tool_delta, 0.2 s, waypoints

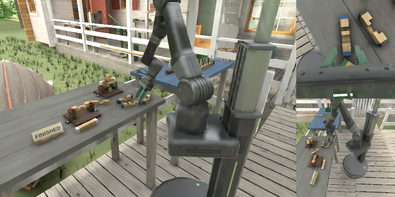R -57 513 1068, -49 85 -19, -36 0 93, 44. Base. Camera 1404, 0 44 90, 100 0 0

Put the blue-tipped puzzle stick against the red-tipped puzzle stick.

R500500500500501500500 B500500500
